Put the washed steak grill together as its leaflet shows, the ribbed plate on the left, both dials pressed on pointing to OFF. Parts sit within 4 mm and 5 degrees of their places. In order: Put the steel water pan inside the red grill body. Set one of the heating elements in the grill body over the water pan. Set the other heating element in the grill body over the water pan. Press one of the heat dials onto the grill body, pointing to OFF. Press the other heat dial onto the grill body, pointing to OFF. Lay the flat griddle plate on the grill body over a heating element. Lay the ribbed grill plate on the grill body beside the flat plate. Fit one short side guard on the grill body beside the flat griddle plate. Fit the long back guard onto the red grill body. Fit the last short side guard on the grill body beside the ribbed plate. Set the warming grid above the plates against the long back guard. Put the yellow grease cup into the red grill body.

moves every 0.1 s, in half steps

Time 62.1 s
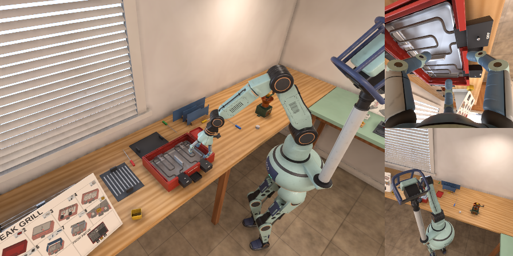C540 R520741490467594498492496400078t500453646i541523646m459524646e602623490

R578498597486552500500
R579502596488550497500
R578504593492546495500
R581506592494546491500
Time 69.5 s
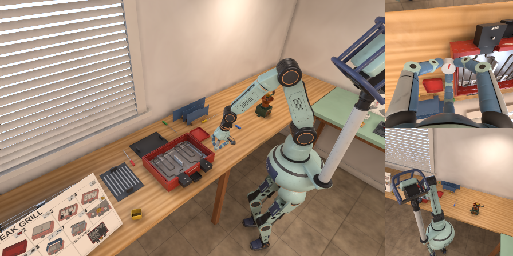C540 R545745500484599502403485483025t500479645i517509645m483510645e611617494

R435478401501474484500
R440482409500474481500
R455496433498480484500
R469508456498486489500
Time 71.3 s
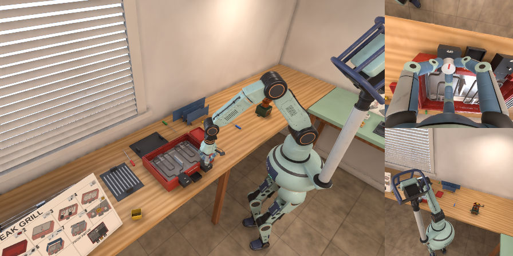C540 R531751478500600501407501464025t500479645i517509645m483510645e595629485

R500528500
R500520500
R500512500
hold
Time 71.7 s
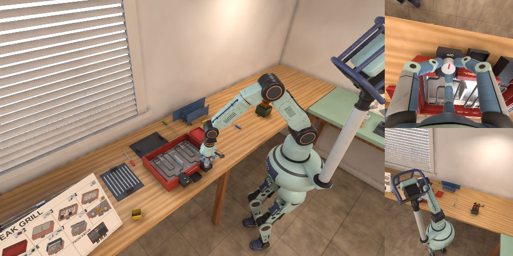C540 R531755478500600500407500464025t500479645i517509645m483510645e593631485

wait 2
Rt500504498i495498498m505497498
Rt500499500i499500500m501500500
Rt500498500i502501500m498501500
hold
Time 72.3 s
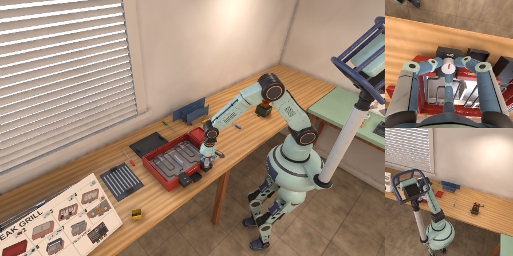C540 R531755478500600500407500464028t500477645i518510645m481511645e593631485

hold
hold
Rt500499501i502501501m498501501
Rt500498501i503502501m498502501
R500494500t500498501i503502501m497502501
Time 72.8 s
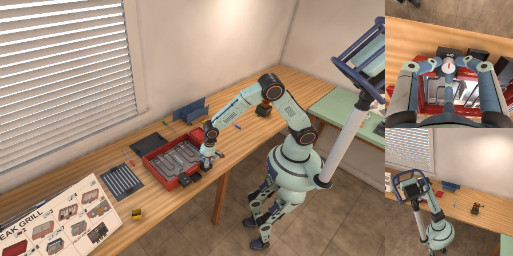C540 R531754478500600500407500464032t500475646i521512646m479512646e593631485

R499482502498500499500
R499478502
R502480501t500499500
R502486501
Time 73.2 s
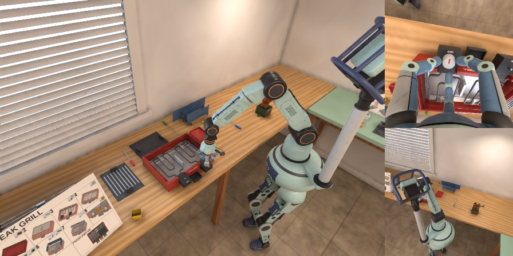C540 R531750479501600500407500464035t500474646i522512646m478513646e595629486

hold
hold
hold
R500502500501500498500t500504500i497499500m503498500
R501502498
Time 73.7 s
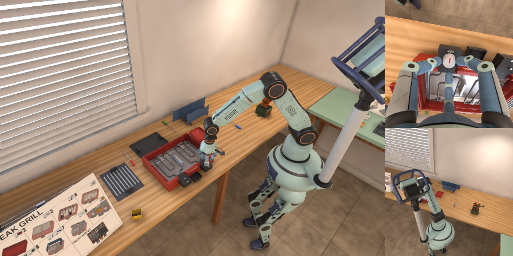C540 R531750479501600500407501464033t500476646i521512646m479512646e595629486

Rt500504500m503498500
Rt500504500i497498500m503498500
Rt500504500m503498500
Rt500504500i497498500m503498500
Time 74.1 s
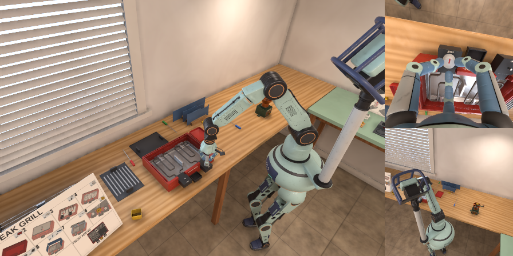C540 R531750479501600500407501464024t500481646i518510646m482510646e595629485

Rt500504500i497498500m503498500
Rt500504500i497498500m503498500
Rt500504500i497498500m504498500
Rt500504500i497498500
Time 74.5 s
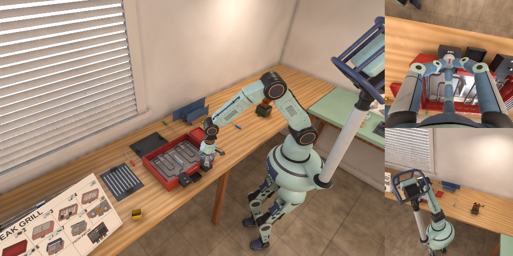C540 R531750479501600500407501464015t500486646i514508646m486508646e595629485

R500504500t500504500i497498500m504498500
R500510500t500504500i497498500m504498500
R500512500t500504500i496498500m504498500
R500512500t500505500m503498500
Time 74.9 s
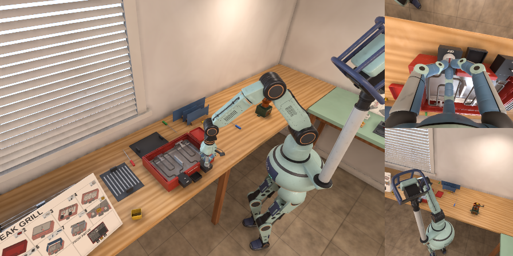C540 R531751479501600500407501464005t500491646i511506646m491506646e594630485

R500514500t500504500i496498500m503498501
R500518500t500504500
R498518499i497498501m503498501
Ri496498500m503497500
Ri495497500m504497500
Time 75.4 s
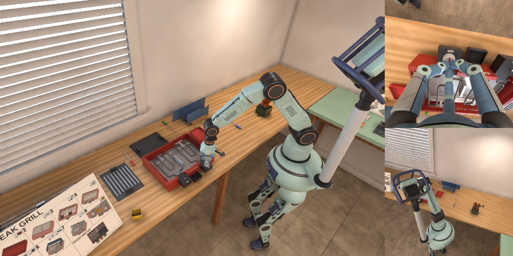C540 R531751479501600500407501464000t500493647i508504647m493504647e594630485

Rt500508496i491495495m508495495
R500514500t500514492i484491489m515491489
R499490502t500505495i492496493m507496493
R496462502502496501500t500489499i508504498m492504499
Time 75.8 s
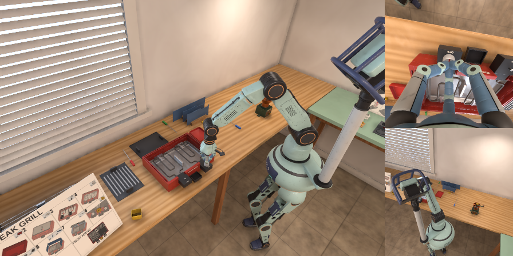C540 R531749479501600500407501463000t500493646i507504645m494504645e595629485

R490444508501484510500t500481500i518510501m482510501
R481446514499468516500t500479501i518511502m481511502
R470460524501454520500
R463472531505444525500
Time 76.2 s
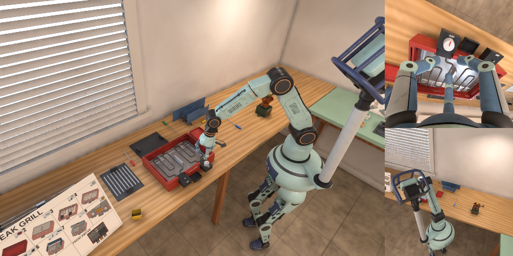C540 R525739483488599500421490439040t500472646i524514647m476514646e601624487

R459482533509440527500
R458486535512440526500
R455490537514440523500
R453494539514446519500
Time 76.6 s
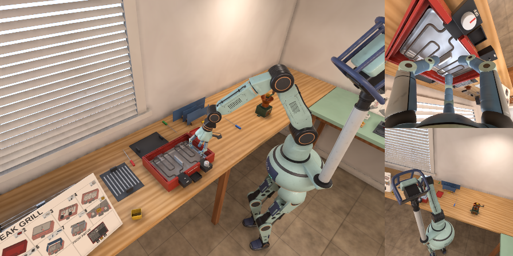C540 R515736490471596498458485410043t500471646i525515647m474515647e603623491

R456496536514454511500
R462496530513464506500
R479498518508482503500
hold
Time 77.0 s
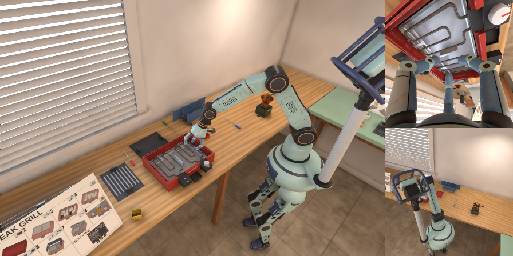C540 R508736496467594498479491403043t500471646i525515647m474515647e600625493

R500498500500500500500
hold
hold
hold
B501501499
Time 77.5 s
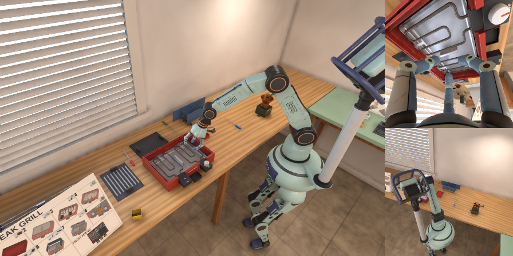C540 R508735496467595498479491403043t500471646i525515647m474515647e600625493

B503503498
B506506497
R498502499 B509508496
B511511495
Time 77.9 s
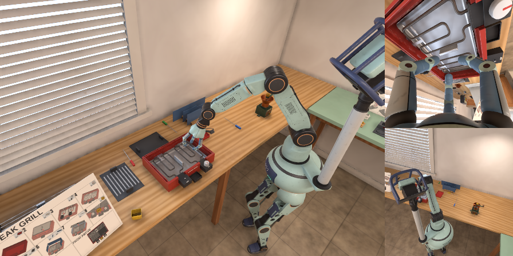C540 R506735494467595498478491403043t500471646i525515647m474515647e598625491

B513513494
B516515493
B518516491
B520519490
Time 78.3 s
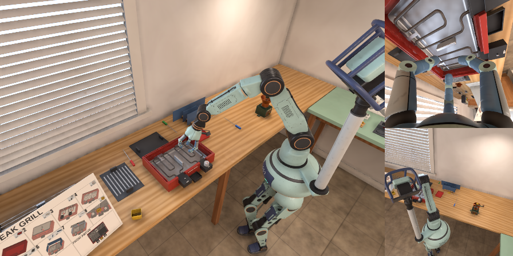C540 R500735490467595499476491403043t500471646i525515647m474515647e592625486

B523521489
B525523488
B527525487
B528526487
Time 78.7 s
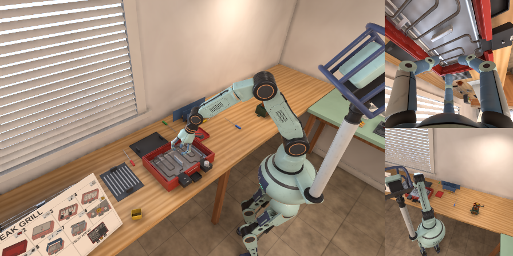C540 R490735484467595500472491404043t500471646i525515647m474515647e582625476

B530528486
B532530484
B533531484
B535532483
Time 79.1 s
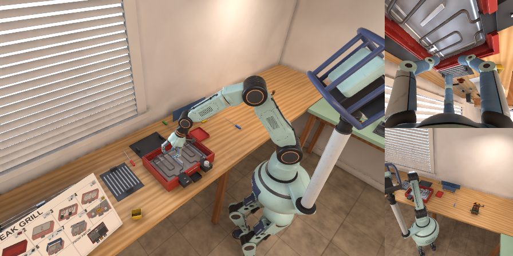C540 R477735477467595502468491406043t500471646i525515647m474515647e569625465

B537533482
B538535482
B539536482
B540537481
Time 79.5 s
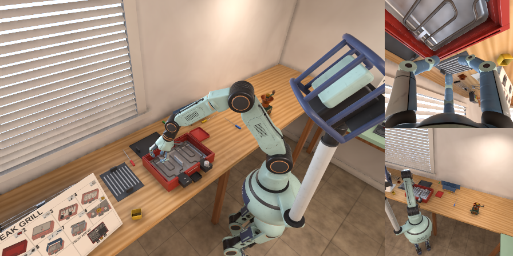C540 R462735469468595504462491408043t500471646i525515647m474515647e554625453

B541537480
B542538480
B541538480
B542539480
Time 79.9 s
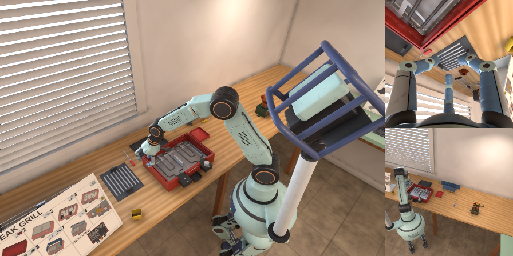C540 R445735462468595506457491410043t500471646i525515647m474515647e535625440

B542539480
B543539479
B543539479
B542539480
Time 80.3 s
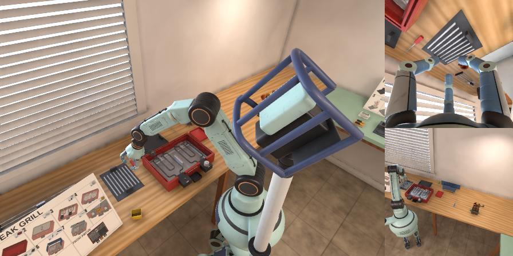C540 R427736456468595508451491413043t500471646i525515647m474515647e516625428

B542539480
B542538480
B541538480
B540537481
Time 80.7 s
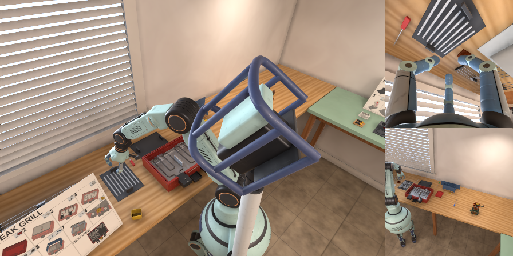C540 R409736451469595510446491416043t500471646i525515647m474515647e496625418

B539536482
B537534482
B537534482
B535532483
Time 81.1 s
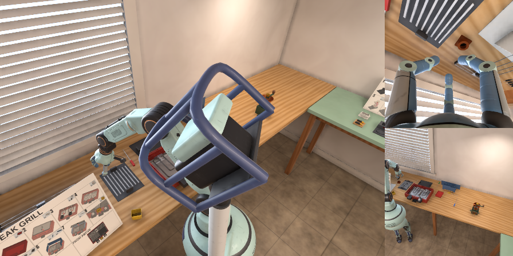C540 R393735447469595511441491420043t500471646i525515647m474515647e477625409

B534532484
B532530484
B531529485
B529527486
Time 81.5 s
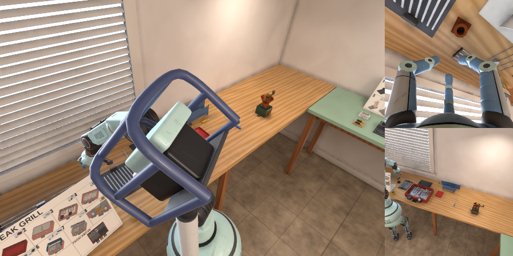C540 R379735445470595513438491422043t500471646i525515647m474515647e461625403

B527525487
B525523488
B523521489
B521519490
